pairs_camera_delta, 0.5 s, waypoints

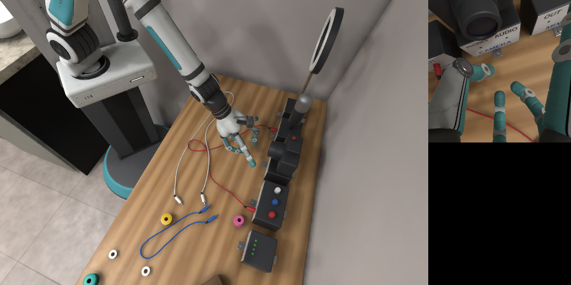R 114 7 737, 56 65 51, -81 30 50, 35, tips 0 -26 146, 111 -36 131, 15 21 146, -15 21 146, -111 -36 130. Camera 719, -1 -53 -85

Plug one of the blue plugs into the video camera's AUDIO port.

position x=-91 y=+114 z=-67 rotation rx=+14.6 ry=-22.5 rz=-18.7 grip=-1 thumb thumb_x=+0 thumb_y=+0 thumb_z=+0 index index_x=+2 index_y=-1 index_z=-2 middle middle_x=-1 middle_y=-1 middle_z=+0 ring ring_x=+0 ring_y=+0 ring_z=+0 little little_x=-1 little_y=+0 little_z=-1
